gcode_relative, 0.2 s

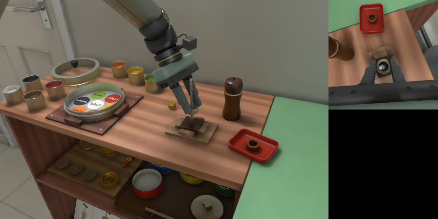R 568 -171 81, -12 -48 -87, -97 24 0, 30. Camera 23 -405 462, 72 42 -55, 46 -88 -7

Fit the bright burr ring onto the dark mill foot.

G91 G1 X0.5 Y0.8 Z-19.6 A0.0 B0.0 C0.0 S0.1
